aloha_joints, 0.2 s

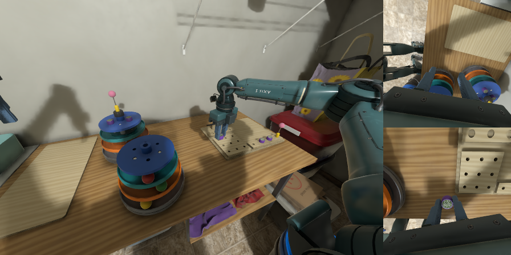R joints 112 56 -109 95 -78 88 22, 481 -312 142, 1 0 -100, 25 -97 0, 27. L joints 133 42 -109 84 -60 105 130, 461 253 331, 0 -1 -100, 100 0 0, 54. Torso joints 274. Base. Camera 113 -33 463, 78 -31 -54, -37 -93 0
[2.327, 0.742, -1.894, 1.458, -1.046, 1.833, 2.265, 0.49, 1.961, 0.979, -1.910, 1.658, -1.361, 1.535, 0.391, 0.24, 0.274, 0.000, 0.000, 0.000]

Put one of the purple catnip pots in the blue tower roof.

[2.327, 0.742, -1.894, 1.458, -1.046, 1.832, 2.265, 0.49, 1.965, 0.873, -1.867, 1.677, -1.325, 1.550, 0.463, 0.22, 0.274, 0.000, 0.000, 0.000]
